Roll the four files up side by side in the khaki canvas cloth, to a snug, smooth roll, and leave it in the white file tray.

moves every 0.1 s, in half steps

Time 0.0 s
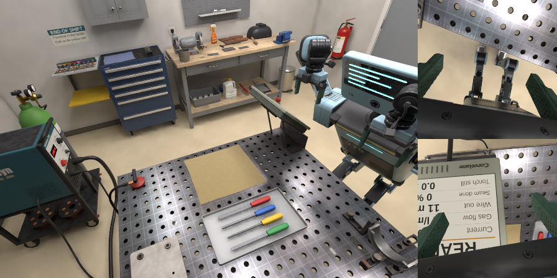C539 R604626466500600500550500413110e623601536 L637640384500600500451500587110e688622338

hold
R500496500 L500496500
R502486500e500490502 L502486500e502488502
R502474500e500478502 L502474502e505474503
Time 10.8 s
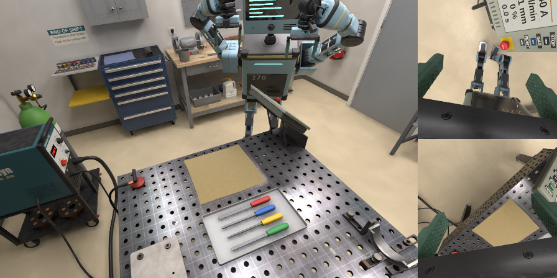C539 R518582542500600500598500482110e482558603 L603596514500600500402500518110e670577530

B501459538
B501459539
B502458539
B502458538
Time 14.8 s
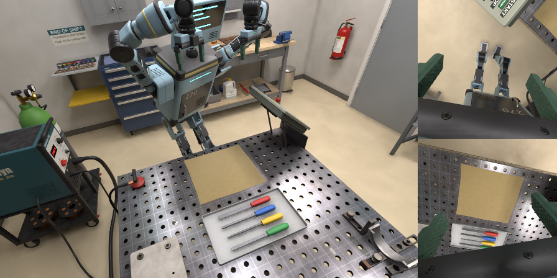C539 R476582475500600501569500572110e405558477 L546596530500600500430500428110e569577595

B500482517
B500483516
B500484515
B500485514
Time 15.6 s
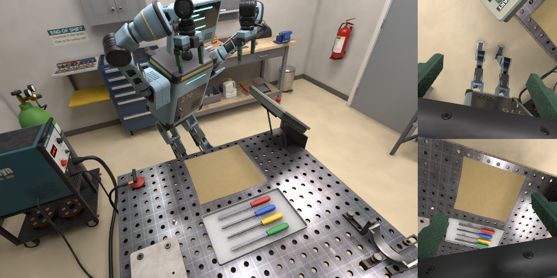C539 R476582468500600501563500577110e405558464 L542596529500600500436500423110e559577595

B500492507
B500493506
B500495505
B500496504
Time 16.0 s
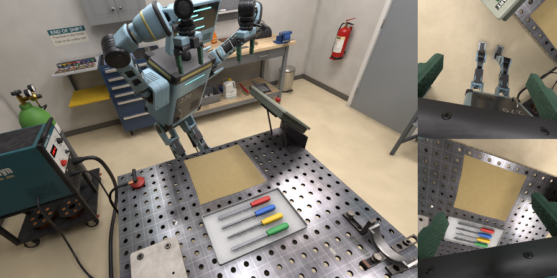C539 R476582467500600501562500579110e405558461 L540596529500600500437500422110e556577595

hold
B500499501
hold
hold
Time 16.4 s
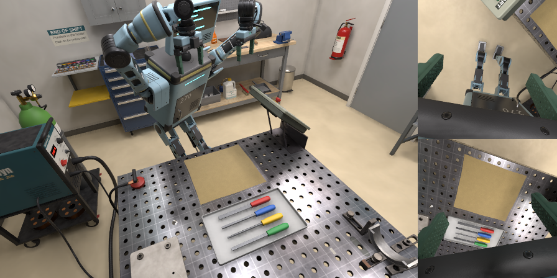C539 R476582466500600501562500579110e406558461 L540596529500600500438500422110e556577595

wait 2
R498500498
R495498495500502498500
R489496492500506498500
R484496489498508498500
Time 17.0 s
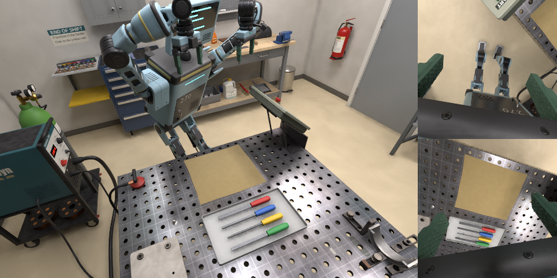C539 R475581465501600501564499577110e404559461 L540596529500600500438500422110e556577595

R481496484499508496500e475500503
R477494481501510494500e468500506
R472492478501512494500e465504503
R464494475501516494500e459508500
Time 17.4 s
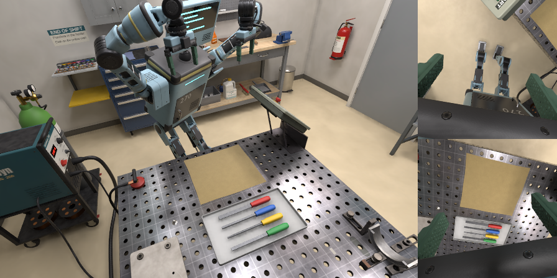C539 R469580461505600500570496571110e398559461 L540596529500600500438500422110e556577595

R461494472502518492500e453510501
R457494471502518490500e449512502
R453496470502518490500e447516502
R449500468504520491500e443520501
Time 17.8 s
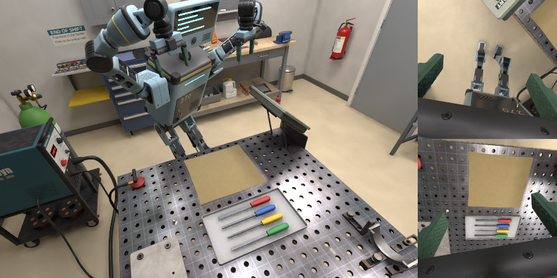C539 R460579455513599501579489561110e387562461 L540596529500600500438500422110e556577595

R445504467506520489500e441524500
R443506468509520487500e439530500
R443510468509520487500e441536499
R445514471511520488500e442540497
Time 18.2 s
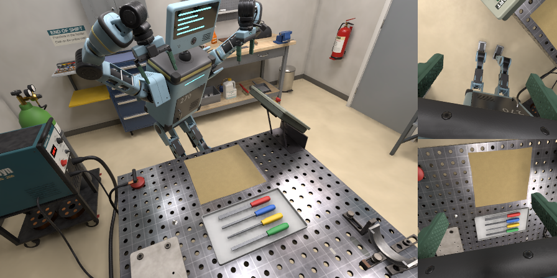C539 R447581448523597504585478547110e374568461 L540596529500600500438500422110e556577595

R446520473511518486500e442546495
R450526474513516486500e444552493
R454532477515514487500e449556492
R459536480517514485500e453560489
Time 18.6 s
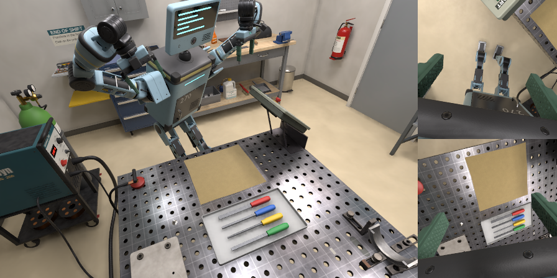C539 R437587443534593511587464534110e362580460 L540596529500600500438500422110e556577595

R467540483519512485500e460564486
R476544487519508487500e467568483
R483546493518504489500e475568481
R492546498516500489500e484568478
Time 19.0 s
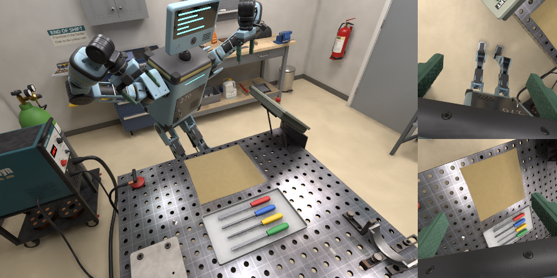C539 R432596440544587522584451523110e354594457 L540596529500600500438500422110e556577595

R500548502516498491500e491568476
R507546507516496493500
R512544513513492494500
R519544518511490498500e514556470
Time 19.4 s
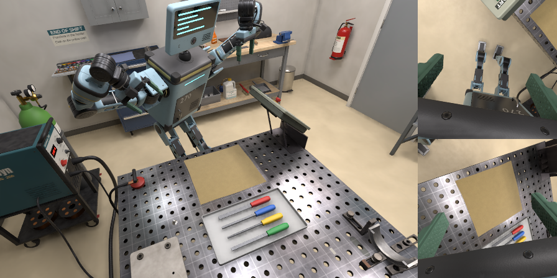C539 R433606442548581533580444521110e353609451 L540596529500600500438500422110e556577595

R522540521506488499500e520550469
R526536525504484501500e527542469
R527532530502484502500e531536467
R528530532499482504500e535532468
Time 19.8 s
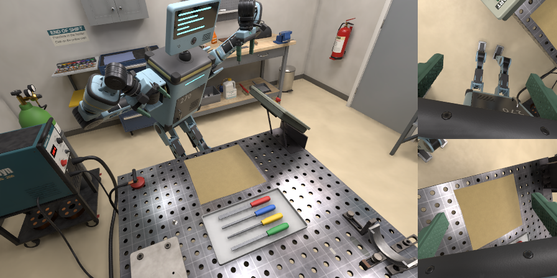C539 R439614448543581540578444528110e358618445 L540596529500600500438500422110e556577595

R532526535497480504500e539524469
R531524537497480505500e541520469
R531520539495482505500e542510472 Le498496502
R529518540491482506500e544504474
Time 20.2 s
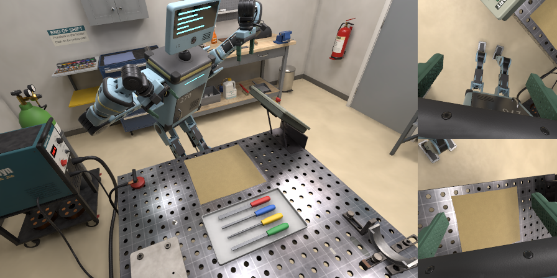C539 R445619455535584543576448540110e366622438 L540596529500600500438500422110e556577595

R528516544486480507500e548494473 Le500502502
R525514540486480507500e545488476
R519514536486482507500e542486482 Le500502500
R518512534486484507500e540480483
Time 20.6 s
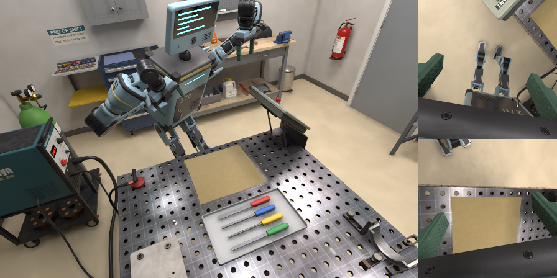C539 R450622464523590538571458556110e377620433 L540596529500600500438500422110e555577595

R514510533484486507500e537474487 Le503506496
R512510531482486509500e536470491
R509510526482488509500e534472493
R507508524482488507500e531468496
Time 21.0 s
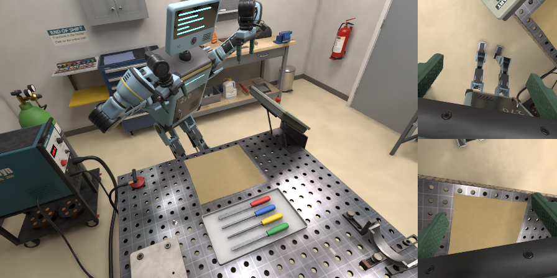C539 R453624470514595528568471567110e385614431 L540596529500600500438500422110e556577595

R504510521482490507500e529470498
R502508519482492507500e524466501
R501508515484492507500e520468502
R500506512484494507500e518468504
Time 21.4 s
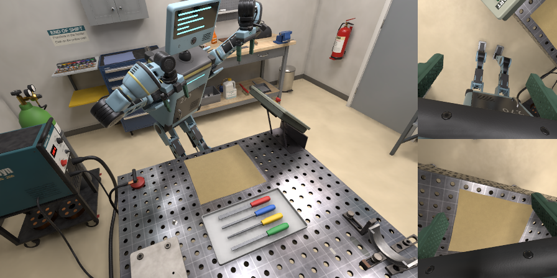C539 R454626474507598516564483575110e390607430 L540596529500600500438500422110e556577595

R498506510484494507500e516470503
R498506508487496506500e513474505
R499504506489496504500e511476506
R499504504489498504500
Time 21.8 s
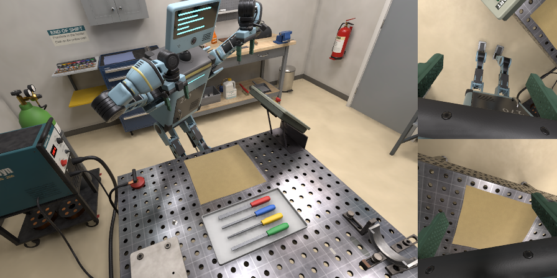C539 R453627475503600506562493578110e393602431 L540596529500600500438500422110e556577595

R497504504491498504500
R498502502493498503500e503484505
R498502502494498501500
R500502502496500501500
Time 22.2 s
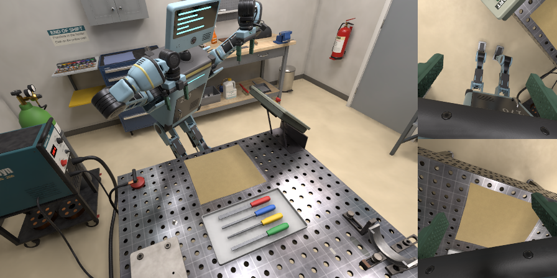C539 R453628476501600501562499579110e394598432 L540596529500600500438500422110e556577595

hold
hold
hold
hold
B502499501
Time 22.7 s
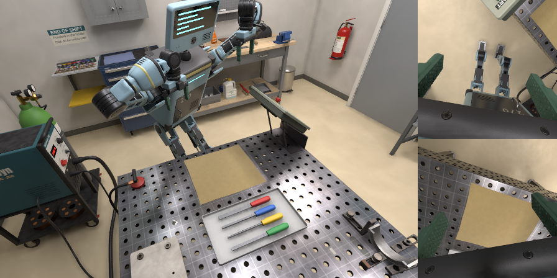C539 R453628476500600501562499578110e395598432 L540596529500600500438500422110e556577595

B509495504
R500500498 B522488509
B536481515
B546476519
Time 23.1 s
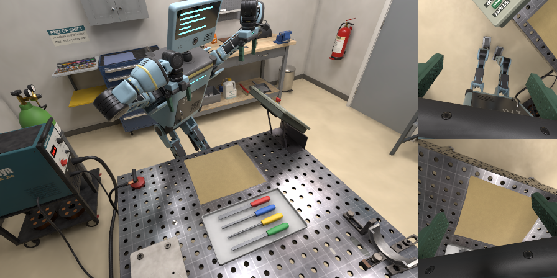C539 R458628469500600500560500580110e402598422 L544595524501600500440500420110e559577589

B550473520
B550473520
B545476519
B537480516
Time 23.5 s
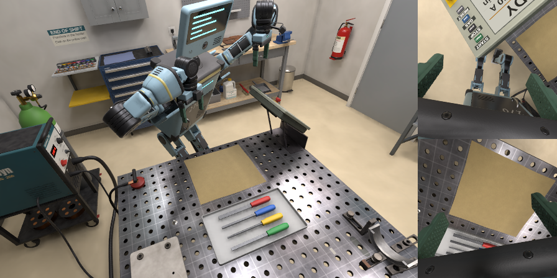C539 R475628446500600501555499583110e421598398 L557596507500600500445501417110e567577575

B524487510
B510494504
hold
hold
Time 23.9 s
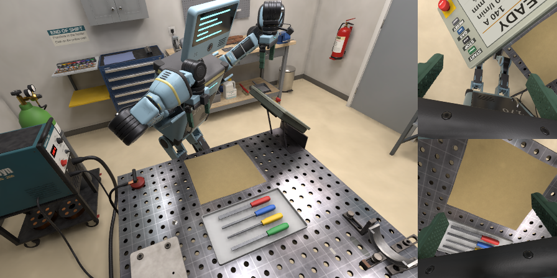C539 R480628440500600501553499584110e427598391 L561596502500600501446501416110e570577570

hold
hold
hold
hold
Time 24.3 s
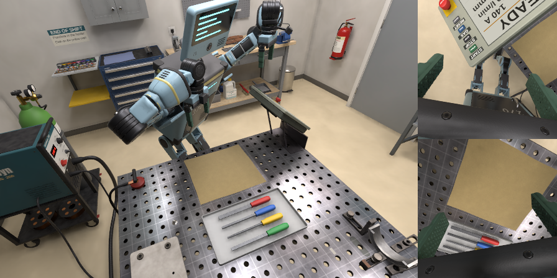C539 R480628441500600501554499584110e426598391 L561596502500600500446500416110e570577570

hold
hold
hold
R515506485504524499500
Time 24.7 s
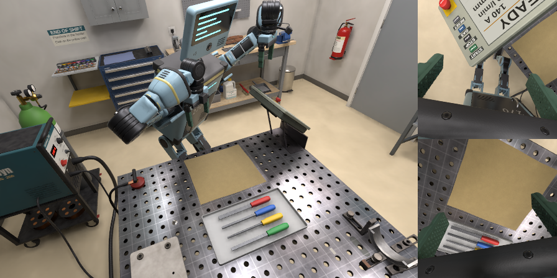C539 R479628441500600501554499584110e426598391 L561596503500600500446500416110e570577570

R529510469506548499500
R542516453508558500500
R552522441508558500500
R565528429509558498500e501520494
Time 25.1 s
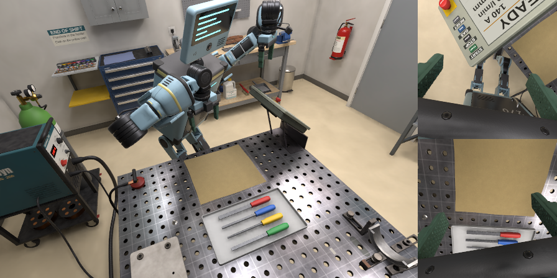C539 R488631431501600506582495558110e426602390 L561596503500600500446500416110e570577570

R573534421509558498500e507516495
R576538417509558498500e513516494
R576542415506558499465e524514494
R574548417506558499500e525514495
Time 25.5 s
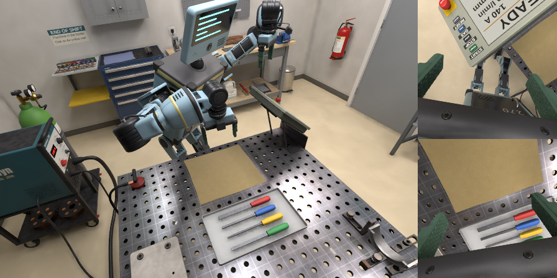C539 R503639414506599512598492517110e429606389 L561596503500600500446500416110e570577570

R573552421507558497500
R573558421507558497500
R572562425507558497500
R567570428507558497500
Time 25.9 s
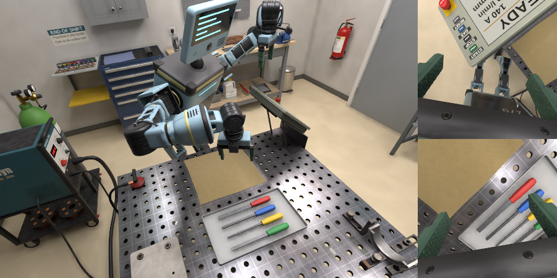C539 R518652396511598514596493474096e437610388 L561596503500600500446500416110e570577570

R562578433507558497500
R557586440507558497500e539524500
R551592447509558498500e536524501
R541594457507558497500
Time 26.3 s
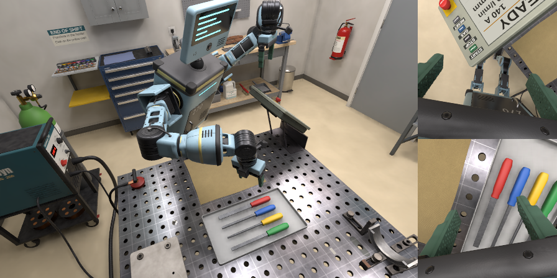C539 R530670383517598514576495435075e445615387 L561596503500600500446500416110e570577570

R531592469507558497500
R520582482507558497500
R513568488507556497500
R507552495504536499500
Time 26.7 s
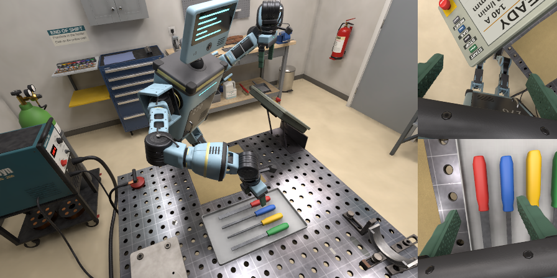C539 R535687377523597510542499409075e448622387 L561596503500600500446500416110e570577570

R504538501502518498500
R502520500
R500506500
hold
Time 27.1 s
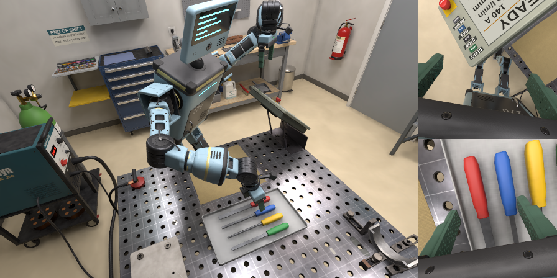C539 R535692377524597509535500406075e448624387 L561596503500600500446500416110e570577570

hold
R505506493
R509514485
R506528489
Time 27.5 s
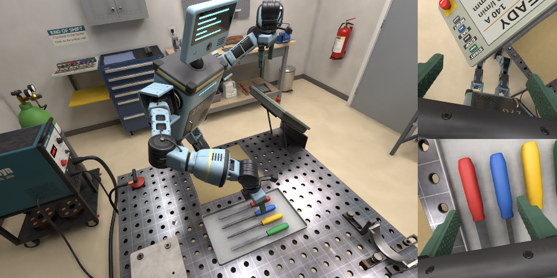C539 R536694375524597509535500406075e450625387 L561596503500600500446500416110e570577570

R503534496
R500528500
R500518500
R500512500
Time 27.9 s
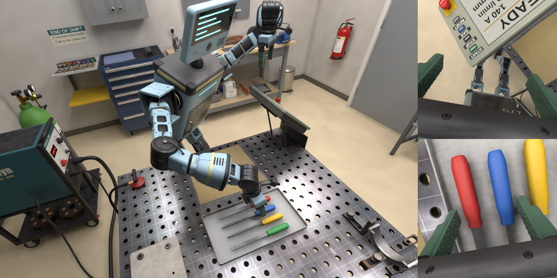C539 R536700375524597509535500406075e451628388 L561596503500600500446500416110e570577570

R500512500500500500487
R500508500
R500504500500500500475
hold
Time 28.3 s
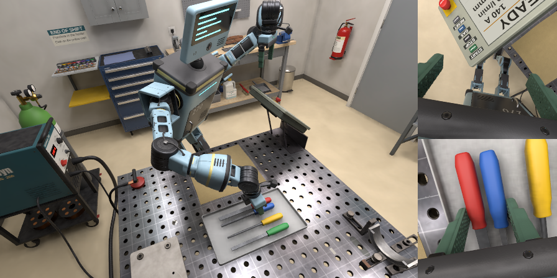C539 R536701375524597509535500406049e451628388 L561596503500600500446500416110e570577570

R500498500500500500489
hold
R500500500500500500491
hold
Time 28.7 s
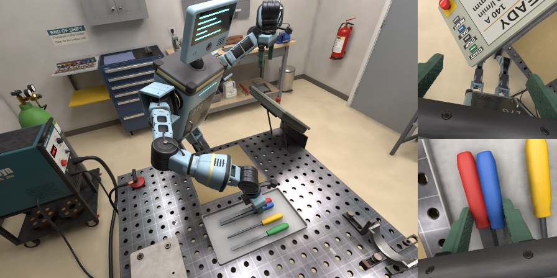C539 R536701375524597509535500406040e451628388 L561596503500600500446500416110e570577570

R500498500
R500498500
R500500500
hold
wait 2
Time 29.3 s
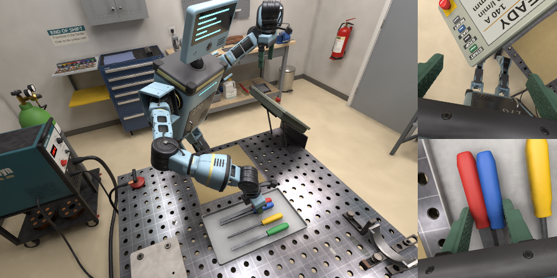C539 R536701375524597509535500406040e451628388 L561596503500600500446500416110e570577570

hold
R500488502
R499474504e500482498
R497456514
R493448527
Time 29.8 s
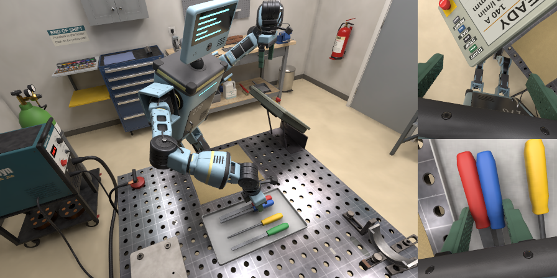C539 R536697377524597509535500406040e450625388 L561596502500600500446500416110e570577570

R486446548
R480452569
R476464581
R477476587
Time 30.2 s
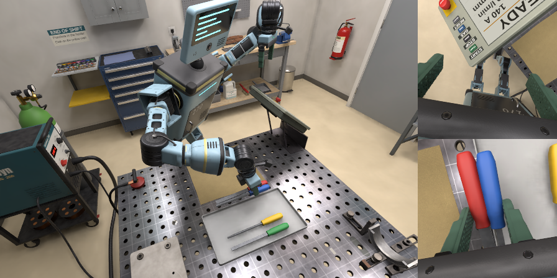C539 R532686390524597509535500406040e444621387 L561596503500600500446500416110e570577570

R474488591
R474496591e488488500
R474502589500502500500e496488501
R475504585
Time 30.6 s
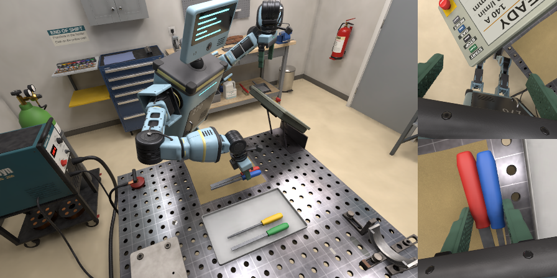C539 R527685409524597508534499406040e441618387 L561596503500600500446500416110e570577570

R475510577502500500500
R479512563
R485510546
R490508531
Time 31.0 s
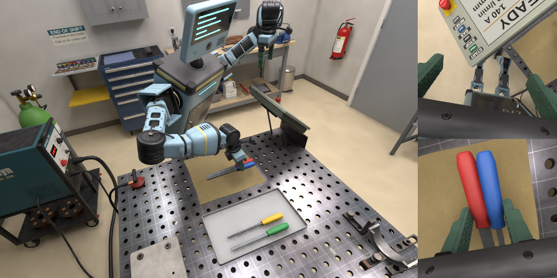C539 R523687423524597509534500406040e442619387 L561596503500600500446500416110e570577570

R493504517
hold
hold
hold
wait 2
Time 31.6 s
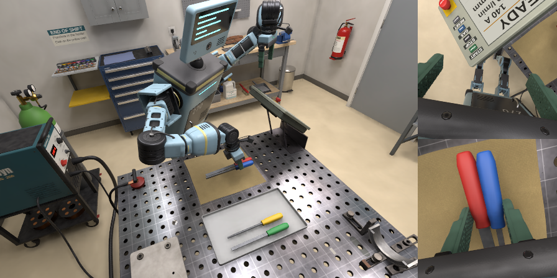C539 R522688426524597509534500406040e442619387 L561596503500600500446500416110e570577570

hold
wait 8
R500500500
hold
hold
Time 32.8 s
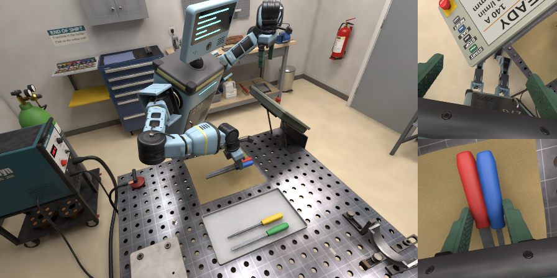C539 R522688425524597509534500406040e442619387 L561596503500600500446500416110e570577570

hold
hold
hold
hold
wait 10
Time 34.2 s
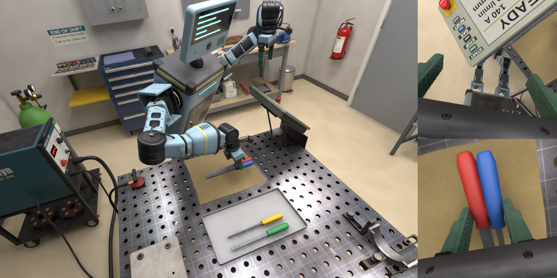C539 R522688426524597509534500406040e442619387 L561596503500600500446500416110e570577570

hold
hold
hold
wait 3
R496504511
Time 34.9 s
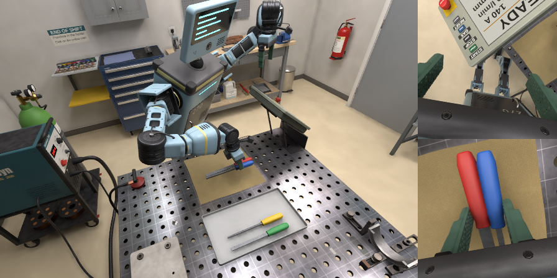C539 R522688426524597509534500406040e442619387 L561596503500600500446500416110e570577570

R491510525
R490522531
R490532529500502498500e510510500
R492542521e510514500
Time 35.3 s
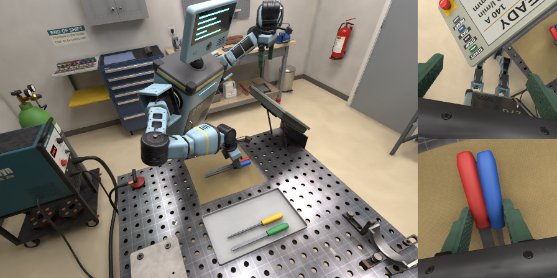C539 R520694432524597509533500406040e444621387 L561596503500600500446500416110e570577570

R496542511e510516500
R499532506e506512499
R498524502
R500516500
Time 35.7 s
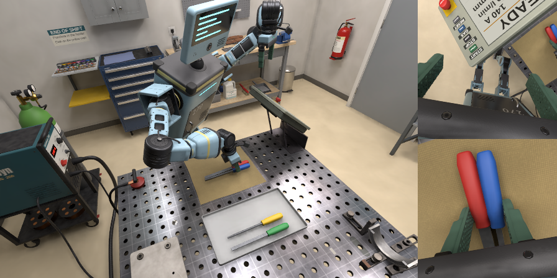C539 R520701433525597509533500406040e446624387 L561596503500600500446500416110e570577570

R500510500
R500506500
R500502500500500500510
R500498500500500500503
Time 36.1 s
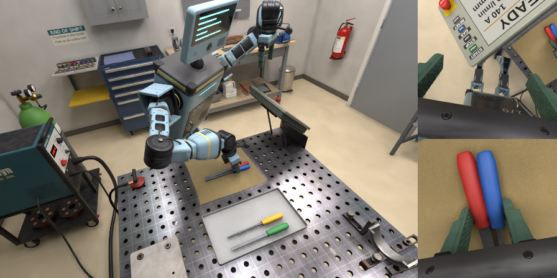C539 R520702433524597509533500406048e446625387 L561596503500600500446500416110e570577570

R500496500500500500506
R500496500
hold
R500498500
hold
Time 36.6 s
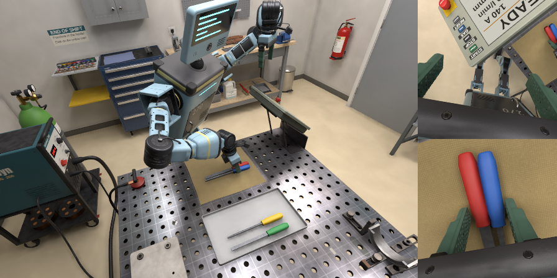C539 R520701433524597509533500406047e446624387 L561596503500600500446500416110e570577570

hold
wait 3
R498494500
R498484502
R498472502
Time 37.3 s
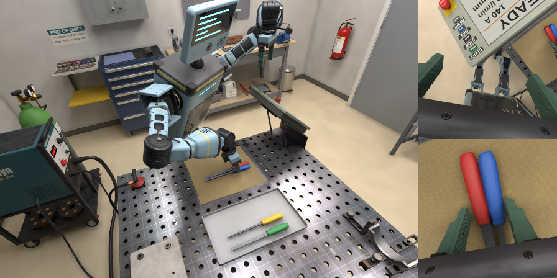C539 R519699433524597509533500406047e446624387 L561596503500600500446500416110e570577570

R500462498
R506456481
R512454460
R523460433500498500500
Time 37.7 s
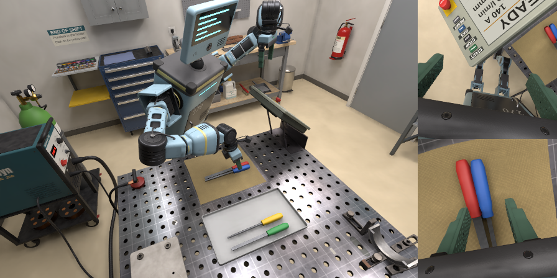C539 R521690427525596509534500406047e443620387 L561596503500600500446500416110e570577570

R529470414500498502529e484486499
R531478404e492488500
R532484402e498496500
R534490401e504498501
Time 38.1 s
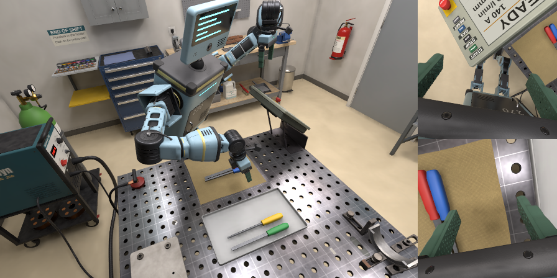C539 R528685406524597509534501406076e440618387 L561596503500600500446500416110e570577570

R534494401
R534494399
R532506400
R534502403
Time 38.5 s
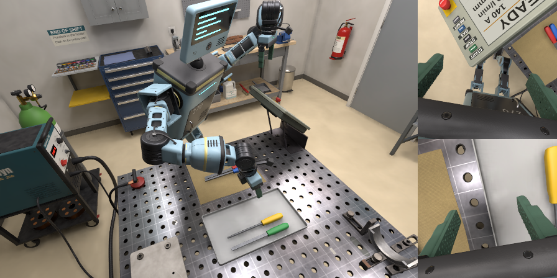C539 R535685385524597510534501406076e445620387 L561596503500600500446500416110e570577570

R532504400
R534506403
R530512408
R529514418
